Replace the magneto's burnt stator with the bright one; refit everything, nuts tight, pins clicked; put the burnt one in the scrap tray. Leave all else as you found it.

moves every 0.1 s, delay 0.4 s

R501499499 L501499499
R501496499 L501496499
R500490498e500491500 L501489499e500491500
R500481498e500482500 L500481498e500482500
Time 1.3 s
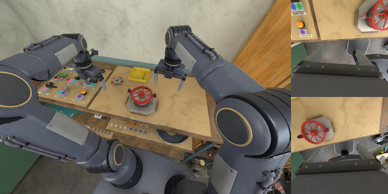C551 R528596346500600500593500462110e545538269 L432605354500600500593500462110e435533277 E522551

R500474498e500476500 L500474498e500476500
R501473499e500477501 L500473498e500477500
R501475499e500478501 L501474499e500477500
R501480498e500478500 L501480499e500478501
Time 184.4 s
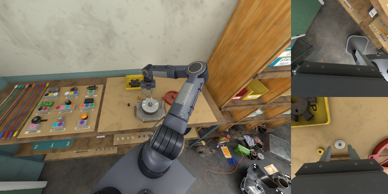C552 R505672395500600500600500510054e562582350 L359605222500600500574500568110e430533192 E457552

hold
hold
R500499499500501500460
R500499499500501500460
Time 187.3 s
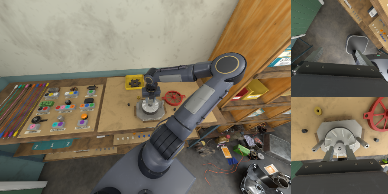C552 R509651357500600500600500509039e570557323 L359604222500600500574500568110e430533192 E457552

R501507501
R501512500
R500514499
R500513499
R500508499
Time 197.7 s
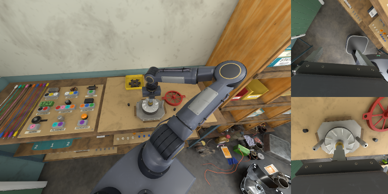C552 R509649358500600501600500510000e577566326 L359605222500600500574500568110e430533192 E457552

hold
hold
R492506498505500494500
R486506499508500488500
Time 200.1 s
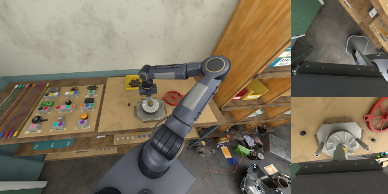C552 R508651362507599491599494510000e569566335 L359605222500600500574500568110e431533192 E457552

R488506484516500495500
R481506491512500488500e464473515
R480506503504501483500e459490540
R485506514496501483500e465509550
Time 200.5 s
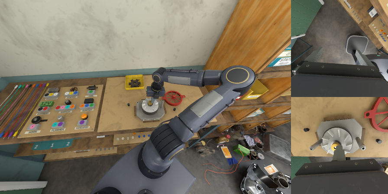C552 R512652357487599503599513509000e581564318 L359604222500600500574500568110e430533192 E457552

R493506521488501489500
R504506522484501495500
R515506515483501504500
R521506505487500512500
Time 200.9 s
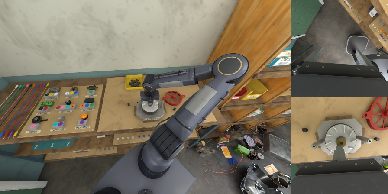C552 R506652355505599512599494509000e571557324 L359605222500600500574500568110e430533193 E457552

R522506495495501517500
R518506485503501517500
R508506478512501512500
R498506476516501505500
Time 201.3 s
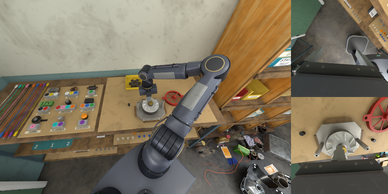C552 R509652362505599489599496510000e571566333 L359605222500600500574500568110e430533192 E457552

R488506481516500496500e482473488
R482506491511500488500e464475515
R482506502504501484500e461492538
R486506512496501483500e467510549
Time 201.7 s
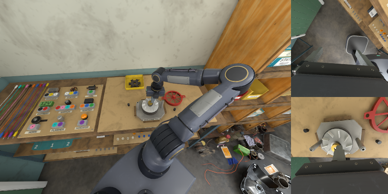C552 R511652357487599503599513509000e580562317 L359604222500600500574500568110e430533192 E457552

R495506519488501488500
R504506521483501494500
R516506515483501504500
R522506507487500512500
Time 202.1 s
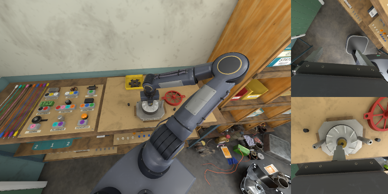C552 R506652356504599512599495509000e570556323 L359605222500600500574500568110e430533193 E457552

R522506495496501517500
R517506486504501517500
R508506479512501512500
R497506477516501505500
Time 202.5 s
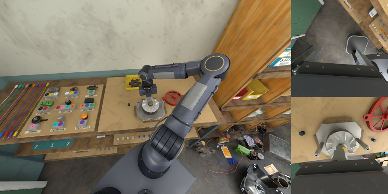C552 R508652361507599491599494510000e567564334 L359605222500600500574500568110e431533192 E457552

R486506481516500496500
R479506490511500489500e464475515
R478506502504501485500e464495539
R484506512496501484500e470514550
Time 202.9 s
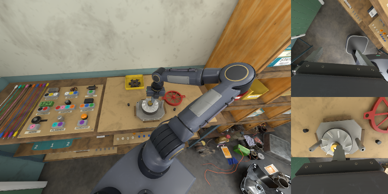C552 R512652357488599504599512509000e578561316 L359604222500600500574500568110e429533192 E457552

R494506518488501488500
R505506520483501494500
R515506516483501503500
R522506508487500511500
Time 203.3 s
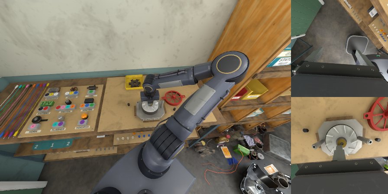C552 R506652356504599513599495509000e569554322 L359605222500600500574500568110e430533193 E457552

R524506496495500515500
R519506486503501517500
R509506480511501513500
R498506479516501506500
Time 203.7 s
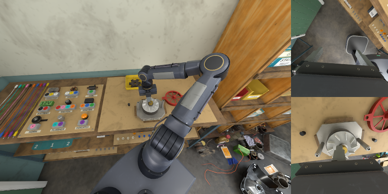C552 R509652362504599489599497510000e570564333 L359605222500600500574500568110e431533192 E457552

R488506482516500496500
R481506489512501490500
R486506503501500490500
R496505514490500495500
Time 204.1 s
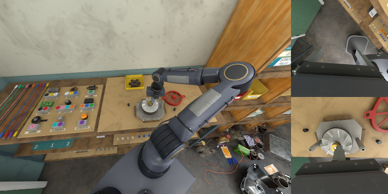C552 R512652358487599499599513509000e578563320 L359604222500600500574500568110e430533192 E457552

R501505516489500499500
R502506511
hold
hold
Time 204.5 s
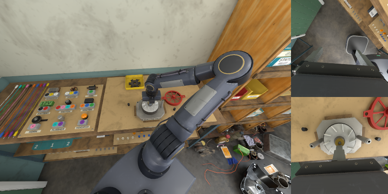C552 R509652356500600505600500509000e569555323 L359605222500600500574500568110e430533193 E457552

R501500506
R501495506501496500538
R500494503500480500500
R500496500501462500500
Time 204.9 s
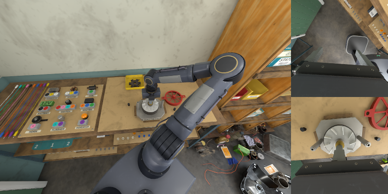C552 R509652357500600500600500509000e570557325 L359605222500600500574500568110e430533193 E457552

R501499499501452500500e516520507
R501500498500452500500
R501500499500470500500
hold
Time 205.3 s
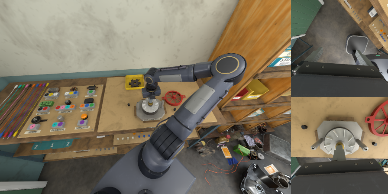C552 R509651358500600500596500527000e570558324 L359604222500600500574500568110e430533192 E457552

R500505499
R500510499500500500500
R500510499
R500507499
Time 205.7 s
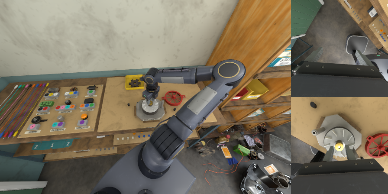C552 R509651358500600500569500573038e576565326 L359604222500600500574500568110e430533192 E457552

hold
hold
R501500499
R501500499500500500462
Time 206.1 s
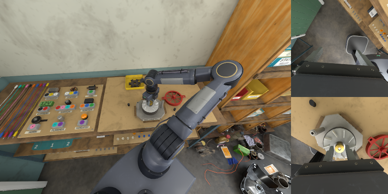C552 R509655358500600500569500573038e575567328 L359605222500600500574500568110e430533192 E457552

hold
hold
hold
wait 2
R500499499500509500500
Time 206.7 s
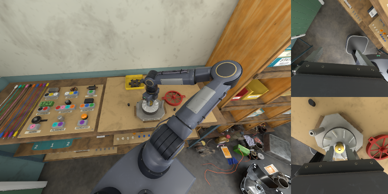C552 R509655358500600500569500573037e576567328 L359605222500600500574500568110e430533192 E457552

R500499499500524500500
R500500499500536500500
R500500499500540500500
R500500499500533500500
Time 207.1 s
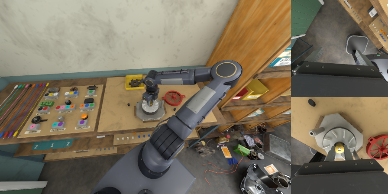C552 R509655358500600500569500572027e576567328 L359605222500600500574500568110e430533192 E457552

R500500499500518500500
hold
R500499499
hold
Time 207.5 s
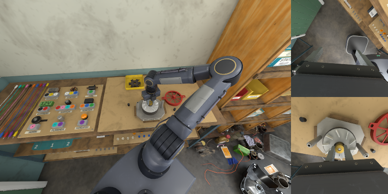C552 R509655358500600500594500533028e572562327 L359605222500600500574500568110e430533192 E457552

R500499499500510501500e501500499
R500499499500525501500
R500499499500528500500
R500499499500517500500
